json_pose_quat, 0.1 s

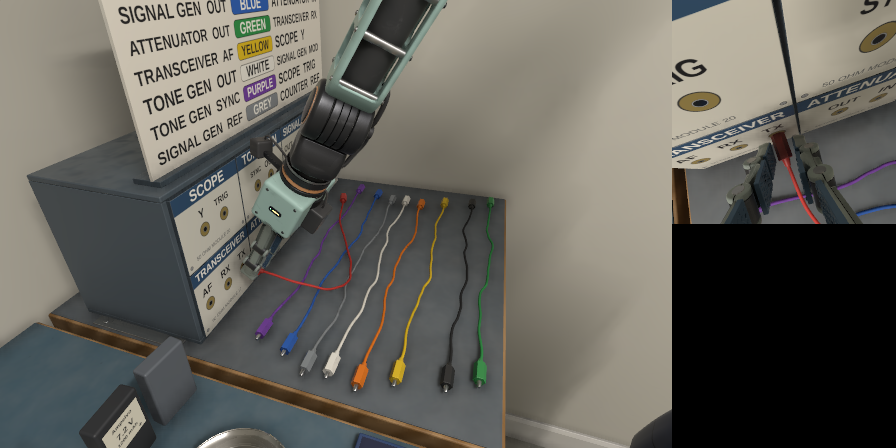R 651 157 71, 50 10 -86, 22 -98 1, 23. Camera 235 477 440, 54 -67 -51, -79 -62 -3
{"arm": {"position": [0.651, 0.157, 0.071], "rotation": [0.025, -0.958, -0.108, -0.264], "gripper": 0.023}}

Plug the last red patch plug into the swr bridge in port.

{"arm": {"position": [0.636, 0.154, 0.088], "rotation": [0.027, -0.959, -0.107, -0.261], "gripper": 0.030}}
